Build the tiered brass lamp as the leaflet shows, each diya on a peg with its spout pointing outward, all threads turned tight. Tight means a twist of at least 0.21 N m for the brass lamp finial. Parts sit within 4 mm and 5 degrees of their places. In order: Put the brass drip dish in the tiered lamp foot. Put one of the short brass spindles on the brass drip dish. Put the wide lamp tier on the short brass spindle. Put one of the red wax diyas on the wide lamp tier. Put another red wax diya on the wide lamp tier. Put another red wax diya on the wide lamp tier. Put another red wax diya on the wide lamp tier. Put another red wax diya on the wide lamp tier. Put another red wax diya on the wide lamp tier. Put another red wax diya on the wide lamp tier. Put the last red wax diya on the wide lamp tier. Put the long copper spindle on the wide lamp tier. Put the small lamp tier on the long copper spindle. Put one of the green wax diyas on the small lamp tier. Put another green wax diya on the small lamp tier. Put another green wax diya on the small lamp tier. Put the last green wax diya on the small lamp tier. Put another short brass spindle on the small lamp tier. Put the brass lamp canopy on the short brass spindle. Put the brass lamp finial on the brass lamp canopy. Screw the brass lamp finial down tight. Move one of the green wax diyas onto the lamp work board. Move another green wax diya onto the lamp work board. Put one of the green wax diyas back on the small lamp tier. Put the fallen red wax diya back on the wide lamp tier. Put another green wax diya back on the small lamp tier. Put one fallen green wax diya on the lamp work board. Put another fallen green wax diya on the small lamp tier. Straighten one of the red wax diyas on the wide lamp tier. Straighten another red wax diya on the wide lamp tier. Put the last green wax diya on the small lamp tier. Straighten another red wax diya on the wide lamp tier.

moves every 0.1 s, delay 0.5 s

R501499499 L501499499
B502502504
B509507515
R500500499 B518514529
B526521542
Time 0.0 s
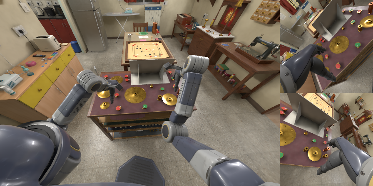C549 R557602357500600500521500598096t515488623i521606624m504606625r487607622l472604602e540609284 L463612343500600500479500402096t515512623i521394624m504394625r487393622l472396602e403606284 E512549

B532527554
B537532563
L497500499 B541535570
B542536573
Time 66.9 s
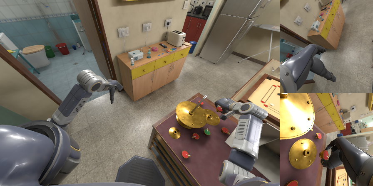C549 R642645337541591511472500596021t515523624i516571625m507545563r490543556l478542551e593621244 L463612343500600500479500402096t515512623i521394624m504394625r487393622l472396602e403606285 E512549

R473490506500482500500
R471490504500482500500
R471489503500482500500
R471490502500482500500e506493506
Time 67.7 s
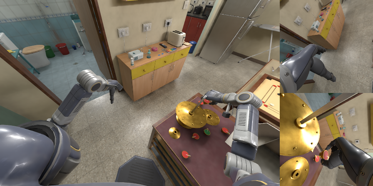C549 R620637347528591531426500567021t515523624i516571625m507545563r490543556l478542551e598616251 L463612343500600500479500402096t515512623i521394624m504394625r487393622l472396602e403606285 E512549

R477504500500486500500
R484509500500490500500
R491509500500495501500
R496505499
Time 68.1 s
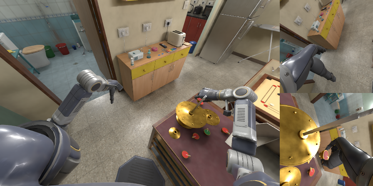C549 R606633348518591538410500544021t515523624i516571625m507545563r490543556l478542551e599614254 L463612343500600500479500402096t515512623i521394624m504394625r487393622l472396602e403606285 E512549

hold
hold
Rt500512497i501487497
R501502498
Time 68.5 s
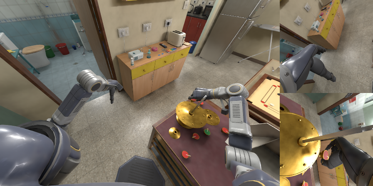C549 R596635349510591541403500524021t515523624i516571625m507545563r490543556l478542551e599613257 L463612343500600500479500402096t515512623i521394624m504394625r487393622l472396602e403606284 E512549

R502508496500499499500
R501511496
R500510497
R499508498
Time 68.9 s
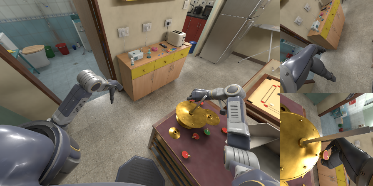C549 R595636349509591541403499522021t515523624i516571625m507545563r490543556l478542551e598614257 L463612343500600500479500402096t515512623i521394624m504394625r487393622l472396602e403606285 E512549

R498506499
R498504499t500506499i501494499
Rt501500500i500499500
Rt500499500i500502500
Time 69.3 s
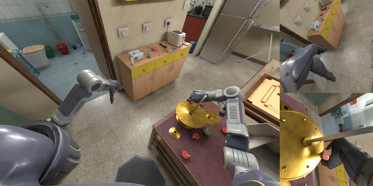C549 R596640348509591541402500521021t515522624i515571625m507545563r490543556l478542551e598614256 L463612343500600500479500402096t515512623i521394624m504394625r487393622l472396602e403606284 E512549

Rt500497500i500503500
Rt500497500i500504500
Rt500494500i500505500m500499503r500499502l500499501
Rm500499506r500497503l500500503
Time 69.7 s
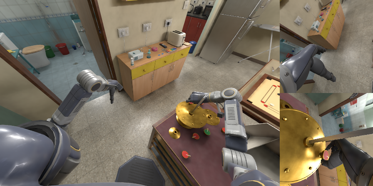C549 R595643348509591541402500521022t515521624i515572625m507545563r490543556l478542551e597616255 L463612343500600500479500402096t515512623i521394624m504394625r487393622l472396602e403606285 E512549

Ri500503500r500498506l500499504
Rm499500506r500499504
Rm499500506r500500503l501498505
Rr500500502l501498503
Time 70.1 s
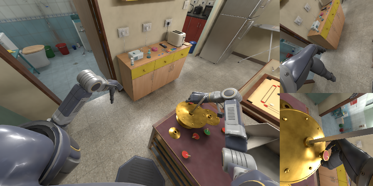C549 R595643348509591541402500522026t515519624i515575625m507545563r490543556l478542551e597616255 L463612343500600500479500402096t515512623i521394624m504394625r487393622l472396602e403606285 E512549

Rr500500502l501499503
Rm500500501r500500502l500500502
Rr500500502
Rr500500502l500500501
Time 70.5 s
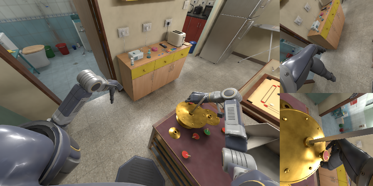C549 R595643348509591541402500522032t515514624i515579625m506544570r490540561l478541555e597616255 L463612343500600500479500402096t515512623i521394624m504394625r487393622l472396602e403606285 E512549

R501493500t500499500i500502500m500500501r500500502
R503482501501501500500
R510477504501506500500i500501500
R520481508500512500500
R528491511500516500500
R531502512500517500500
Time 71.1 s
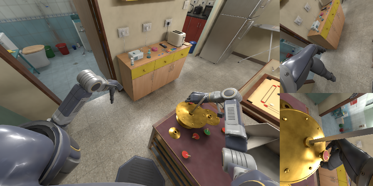C549 R595643348509591541402500522032t515514624i515579625m506544574r490540565l478539559e597616255 L463612343500600500479500402096t515512623i521394624m504394625r487393622l472396602e403606285 E512549

R531510513500517500500
R531517513500517500500
R531523513500518500500
R531528513501518500500e500498504
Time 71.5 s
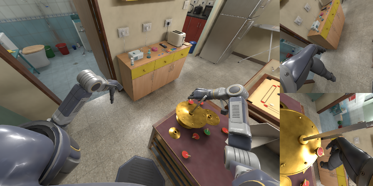C549 R602634351514590540406500533033t515514624i515580625m506544574r490540566l479539560e600612257 L463612343500600500479500402096t515512623i521394624m504394625r487393622l472396602e403606285 E512549

R530532513501517499500
R529535512501516499500
R523532510501514499500
R516527506500510499500
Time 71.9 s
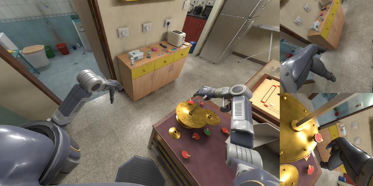C549 R616640357523591534417500556033t515513624i515580625m506544574r490540566l479539560e600611259 L463612343500600500479500402096t515512623i521394624m504394625r487393622l472396602e403606284 E512549

R508518503500505499500
R503507500
R500500499
hold
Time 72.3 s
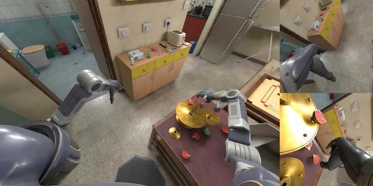C549 R628653362531591529432500573033t515513624i515580625m506544574r490540566l479539560e599610262 L463612343500600500479500402096t515512623i521394624m504394625r487393622l472396602e403606285 E512549

hold
R499506499
R498512499
R498514498
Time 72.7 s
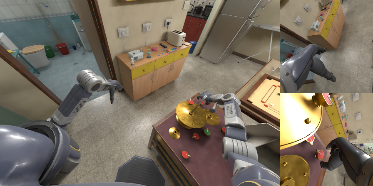C549 R633661364534591526439500579033t515513624i515580625m506544574r490540566l479539560e598609264 L463612343500600500479500402096t515512623i521394624m504394625r487393622l472396602e403606284 E512549

R498511498
R499507499
hold
hold
